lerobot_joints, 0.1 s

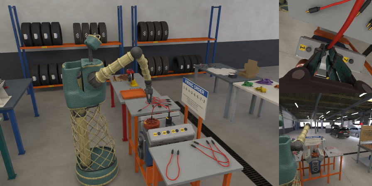R joints 130 20 23 114 -70 -48 -28, 666 -214 165, 0 -24 -97, 100 1 0, 15. Torso joints 825. Base. Camera -34 -2282 1128, 25 90 -37, 96 -27 -1
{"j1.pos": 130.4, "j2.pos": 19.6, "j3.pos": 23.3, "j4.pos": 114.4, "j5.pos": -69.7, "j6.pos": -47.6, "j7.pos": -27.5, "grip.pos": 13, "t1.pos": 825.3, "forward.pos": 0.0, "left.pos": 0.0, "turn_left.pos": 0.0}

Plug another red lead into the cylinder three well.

{"j1.pos": 132.5, "j2.pos": 24.5, "j3.pos": 18.0, "j4.pos": 113.7, "j5.pos": -65.0, "j6.pos": -41.1, "j7.pos": -37.9, "grip.pos": 0, "t1.pos": 824.3, "forward.pos": 0.0, "left.pos": 0.0, "turn_left.pos": 0.0}
